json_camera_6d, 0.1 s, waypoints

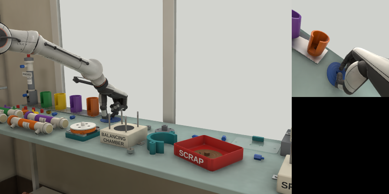R -163 103 1409, 4 97 24, 54 -22 81, 1, tips 24 49 155, 26 80 158, 9 61 105, -14 57 93, -30 56 85. Camera 375, -1 -98 -19
{"arm": {"position": [-0.163, 0.103, 1.409], "rotation": [-0.839, -0.096, 0.536, 0.543, -0.219, 0.811], "gripper": 0.001, "thumb": [0.024, 0.049, 0.155], "index": [0.026, 0.080, 0.158], "middle": [0.009, 0.061, 0.105], "ring": [-0.014, 0.057, 0.093], "little": [-0.030, 0.056, 0.085]}}

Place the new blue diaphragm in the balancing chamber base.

{"arm": {"position": [-0.164, 0.104, 1.410], "rotation": [-0.837, -0.097, 0.538, 0.545, -0.216, 0.810], "gripper": 0.000, "thumb": [0.025, 0.052, 0.153], "index": [0.027, 0.076, 0.155], "middle": [0.009, 0.062, 0.101], "ring": [-0.014, 0.057, 0.090], "little": [-0.029, 0.056, 0.081]}}
